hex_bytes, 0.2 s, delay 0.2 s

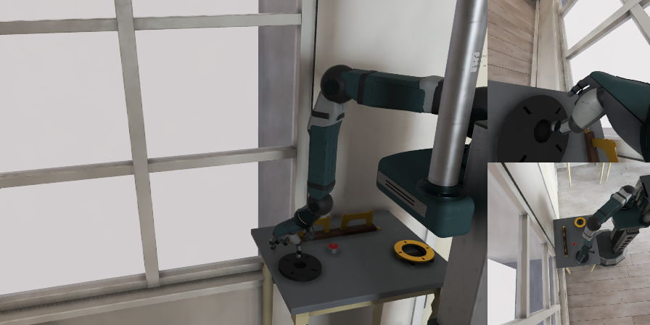R 130 810 1215, 10 99 14, -90 3 43, 43, tips 16 7 124, 15 87 125, 6 43 74. Camera 863, 0 38 93, 100 1 0

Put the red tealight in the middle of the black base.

80080080080080080045A80B76380083387B8007E7965A0C
